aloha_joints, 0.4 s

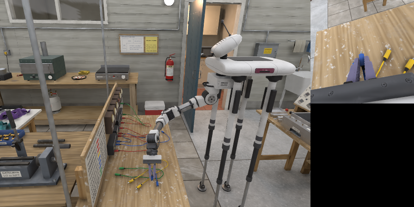R joints 2 66 -82 75 -102 51 -20, 734 500 65, 5 67 -74, 100 -8 0, 13. Torso joints 675. Base. Camera 806 1383 889, -9 -92 -37, -100 9 1
[0.042, 1.158, -1.425, 1.310, -1.774, 0.887, -0.343, 0.12, 0.675, 0.000, 0.000, 0.000]

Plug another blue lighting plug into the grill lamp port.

[0.222, 1.206, -1.384, 1.647, -1.986, 0.951, 0.094, 0.00, 0.675, 0.000, 0.000, 0.000]
